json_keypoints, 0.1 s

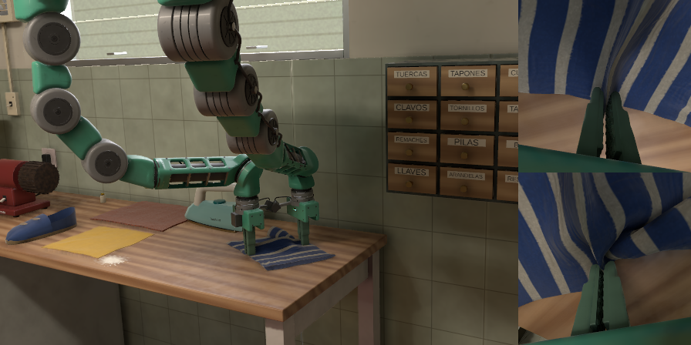R 558 -53 0, 0 0 -100, 44 90 0, 3. L 414 28 1, 0 0 -100, -45 -89 0, 6. Base. Camera -844 -1056 579, 76 62 -20, 63 -78 -5
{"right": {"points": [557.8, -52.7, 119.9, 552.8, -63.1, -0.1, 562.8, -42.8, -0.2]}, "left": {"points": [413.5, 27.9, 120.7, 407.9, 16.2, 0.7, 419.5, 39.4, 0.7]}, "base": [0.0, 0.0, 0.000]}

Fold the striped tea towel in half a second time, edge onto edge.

{"right": {"points": [551.4, -55.1, 149.9, 545.6, -67.0, 29.9, 557.4, -43.7, 29.9]}, "left": {"points": [407.1, 28.3, 150.7, 402.7, 19.2, 30.7, 412.0, 37.3, 30.7]}, "base": [-0.1, 0.0, 0.000]}
